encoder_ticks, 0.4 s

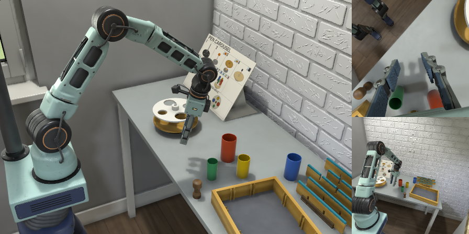R joints -11 34 -16 96 20 64 17, 501 44 138, -17 17 -97, 53 85 6, 51. Torso joints 432. Base. Camera -19 -1025 958, 35 77 -53, 91 -41 0
1919,2431,1864,3135,2281,2779,2246,51,432,0,0,2048

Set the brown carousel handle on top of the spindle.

2007,2385,1902,3209,2155,2697,1864,54,432,0,0,2048
